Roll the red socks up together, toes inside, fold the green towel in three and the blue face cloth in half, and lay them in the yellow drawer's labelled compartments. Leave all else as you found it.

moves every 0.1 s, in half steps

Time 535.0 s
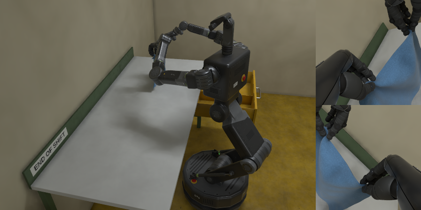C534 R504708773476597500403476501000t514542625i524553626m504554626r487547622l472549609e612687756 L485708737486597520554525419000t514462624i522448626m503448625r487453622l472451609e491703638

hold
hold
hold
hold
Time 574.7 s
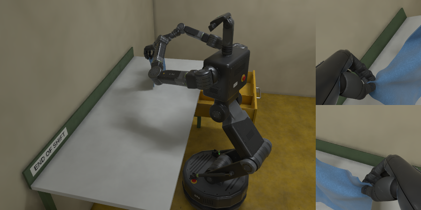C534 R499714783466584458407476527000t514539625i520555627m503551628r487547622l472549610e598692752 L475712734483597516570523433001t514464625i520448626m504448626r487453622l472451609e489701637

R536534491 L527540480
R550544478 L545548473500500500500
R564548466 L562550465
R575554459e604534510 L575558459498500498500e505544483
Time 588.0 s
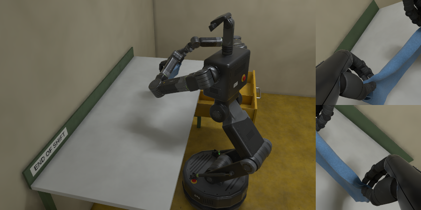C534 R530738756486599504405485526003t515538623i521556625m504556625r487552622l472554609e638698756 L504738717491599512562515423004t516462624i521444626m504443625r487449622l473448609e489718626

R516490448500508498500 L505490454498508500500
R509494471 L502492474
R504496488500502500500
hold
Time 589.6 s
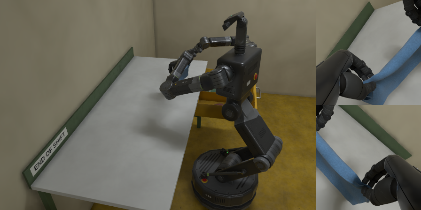C534 R549737751486599504404486525003t515538623i521556625m504556625r487552622l472554609e654698760 L524737712491599511563514424004t517462624i521444626m504443625r487449622l473448609e507719621

B458455515
B455451517
B454449518
B455450517
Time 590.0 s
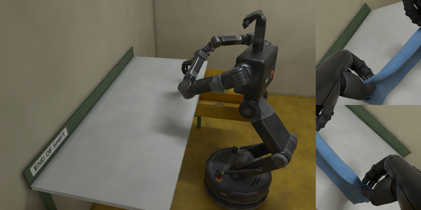C534 R571737752486599503403486520003t515538623i521556625m504556625r487552622l472554609e675698766 L548737712491599511567514427004t516462624i521444626m504443625r487449622l473448609e535719620

B455450517
B458454516
B460457515
B465462513
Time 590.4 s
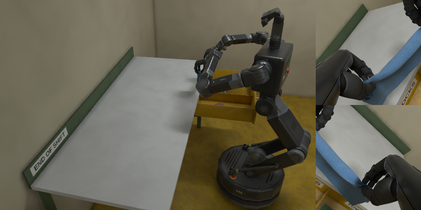C534 R592737755486599502402485516003t515538623i521556625m504556625r487552622l472554609e695698774 L571737714490599510570514430004t516462624i521444626m504443625r487449622l473448609e563719621

B471468511
B477474509
B483482506
B490490503
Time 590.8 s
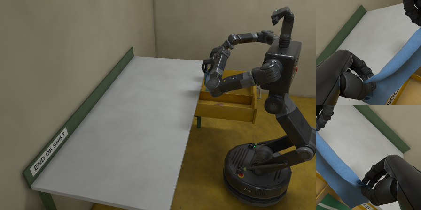C534 R603737757485599502402485513003t515538623i521556625m504556625r487552622l472554609e706698778 L583737715490599510572514432004t516462624i521444626m504443625r487449622l473448609e578719622

B496495502
B497493502
B493486504
L506498503 B488476507
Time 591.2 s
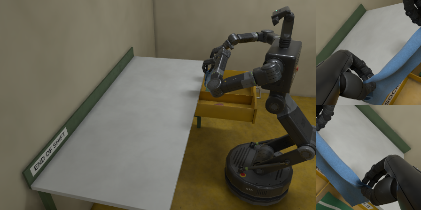C534 R604737758486599502402486512003t515538623i521556625m504556625r487552622l472554609e709698781 L584737716491599510572514432004t516462624i521444626m504443625r487449622l473448609e583719623

B484468510
R512496504 B480459512
B477453514
B475448516
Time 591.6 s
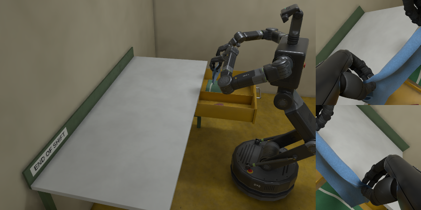C534 R618737766486599502401486509003t515538623i521556625m504556625r487552622l472554609e721698792 L600737723490599510575514435004t516462624i521444626m504443625r487449622l473448609e599719630

B473444517
B472441517
B471440518
B470439519
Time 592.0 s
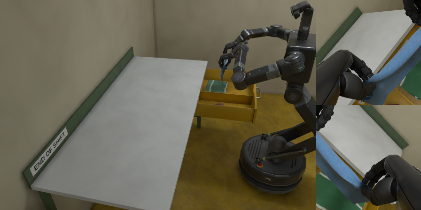C534 R636737779486599501401486503003t516538623i521556625m504556625r487552622l472554609e736698809 L620737735489599509578514439004t516462624i521444626m504443625r487449622l473448609e623719641

B471440518
B472441517
B474446516
B476451515
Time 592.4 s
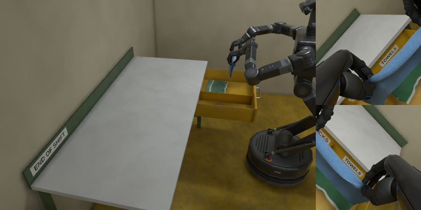C534 R652737791485599500401485498003t516538623i521556625m504556625r487552622l472554609e750698827 L638737747488599508581514443004t516462624i521444626m504443625r487449622l473448609e647719653

B479458513
B483465510
B486472508
B491481506
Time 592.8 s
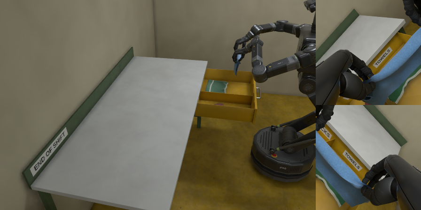C534 R661737799485599499401485495003t516538623i521556625m504556625r487552622l472554609e759698838 L648737754488599508583514446004t515462624i521444626m504443625r487449622l473448609e661719661

B495490503
hold
hold
hold
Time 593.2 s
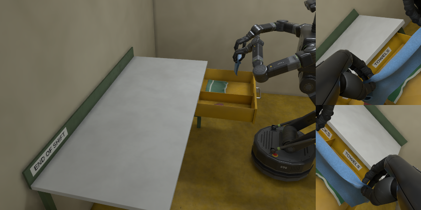C534 R661737799486599500401486495003t516538623i521556625m504556625r487552622l472554609e760698840 L649737754488599508583514446004t515462624i521444626m504443625r487449622l473448609e663719662

hold
hold
hold
hold
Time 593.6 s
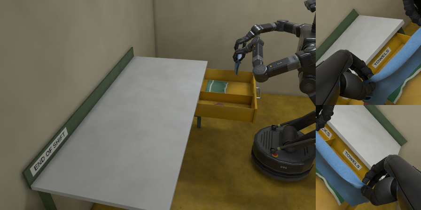C534 R662737800485599499401485495003t516538623i521556625m504556625r487552622l472554609e761698840 L649737755488599508583514446004t515462624i521444626m504443625r487449622l473448609e663719663

hold
L501498496
hold
hold
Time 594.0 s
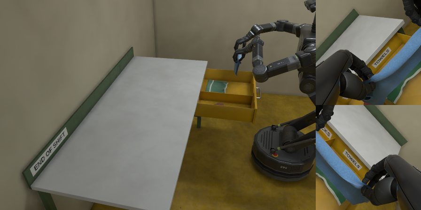C534 R661737799486599500401486495003t516538623i521556625m504556625r487552622l472554609e761698840 L649737754488599508583514446004t515462624i521444626m504443625r487449622l473448609e663719663

hold
hold
hold
hold
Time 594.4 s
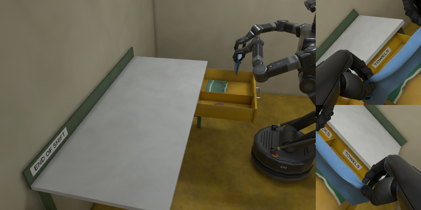C534 R661737799486599500401486495003t516538623i521556625m504556625r487552622l472554609e761698840 L649737755488599508583514446004t515462624i521444626m504443625r487449622l473448609e663719663

hold
hold
hold
hold
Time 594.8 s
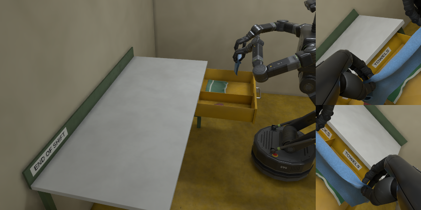C534 R661737799486599500401486495003t516538623i521556625m504555625r487552622l472554609e761698840 L649737755488599508583514446004t515462624i521444626m504443625r487449622l473448609e663719663

R498514498 L496514497
R492532499 L492532497
R484562497 L484562497
R476582496500500502500 L478584497502500502500
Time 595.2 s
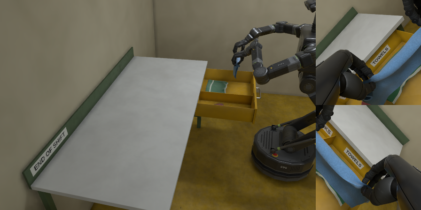C534 R659746799486599499401486495003t516538623i521556625m504555625r487552622l472554609e759701839 L647746755488599508583514446004t515462624i521444626m504443625r487449622l473448609e665722661

R474600496 L474600496
R472604498499500504500 L474606496502500502500e522538479
R472608498 L474608496502500502500e521536483
R474608498 L474608496e524536490
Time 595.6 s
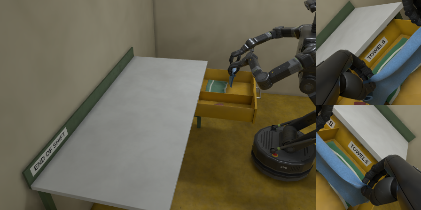C534 R653769799484599499401484495003t516538623i521556625m504556625r487551622l472554609e755711836 L641768754487599509583516446004t515462624i521444626m504443626r487449622l473448609e669730657

R480608497502498502500 L480610497502498502500e527538494
R490606496 L490608496e529538498
R511602494502500500500 L511602492e531540499
R530596489501502496500 L530596489498500498500e533538497
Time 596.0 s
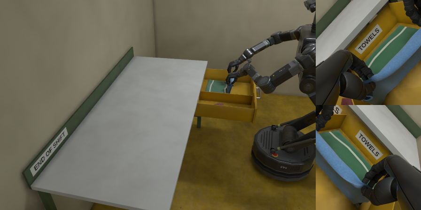C534 R652791798484599499401484494003t516538623i521556625m504555625r487551622l472554609e752721830 L640791753487599508583516447004t515462624i521444626m504443626r487449622l473448609e675738657

R551580484502500490500 L553584484495500491500e531534497
R564570480500500486500 L566574482492500487500e527528498
R566562480501500480500 L566562482489500482500
R560558481502500476500 L559558483487500480500
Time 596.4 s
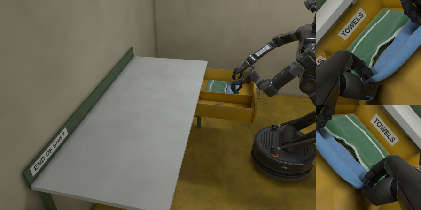C534 R665806795496600500400496494003t516538624i521556625m504555625r487551622l472554609e756727829 L653806750497600502584504446004t515462624i521444626m504443625r487449622l473448609e681744657

R547552485502500474500 L549552485487500480500
R538548488502500476500l500499500 L540548488487500482500
R526534490501500482500 L526534492490500486500
R515520494502500488500 L515522494493500491500
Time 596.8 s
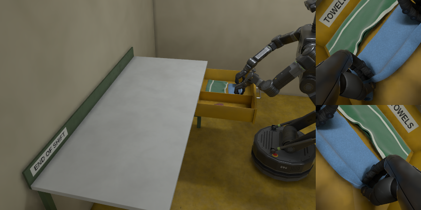C534 R673815793511599500401511494003t516538624i521556625m504555624r487551622l472553609e755729827 L661815748509599494584489446004t515462624i521444626m504443625r487449622l473448609e684747660

R507508497501500494500 L507510497497500495500
hold
L501498496
hold
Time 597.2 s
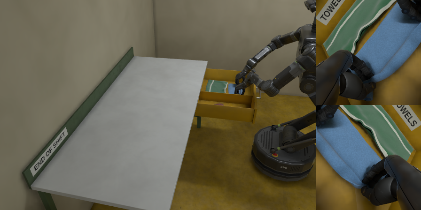C534 R673816793512599501401512494003t516538624i521556625m504555624r487551622l472553609e754729826 L662816748510599493583488446004t515462624i521444626m504443625r487449622l473448609e684747660

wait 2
Rt501517494i499491497m500497499r500501500l500502500 Lt502482493i500511496m501505498r500499500l499498500
Rt500505498i500500499m500504500r500508500l499507501 Lt501494497i500501498m500498499r500492500l500494500
Rt499491500i500510500m500511500r500517501l499515500 Lt500508500i500490500m500490500r500483501l499485500
Rt499486501i500513501m500513501r500513500l500515500 Lt499513500i500487500m500488500r501486500l500483500
